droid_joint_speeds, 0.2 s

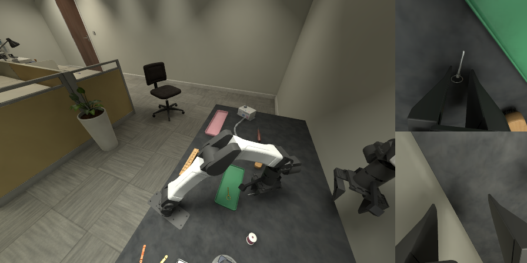R joints 0 26 71 84 88 -1, 399 -296 127, -2 3 -100, -1 100 3, 75. L joints 48 39 74 63 92 3, 333 0 25, 8 -2 -100, 71 70 4, 27. Camera -88 46 657, 65 42 -63, 54 -84 0

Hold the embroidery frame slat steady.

[0.00, 0.00, 0.00, 0.00, 0.00, 0.00, 0.00, -0.19, -0.20, 0.11, 0.08, -0.05, 0.20, 0.65]
